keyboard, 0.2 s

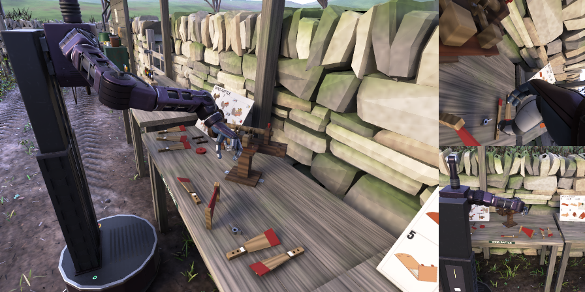R 38 397 727, -4 93 -37, 99 -1 -13, 37, tips 13 14 105, 19 64 105, 5 64 105, -8 33 56, -18 33 50. Base. Camera 617, 1 44 90, 100 -3 0

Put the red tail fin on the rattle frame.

B 3 33 -1.7
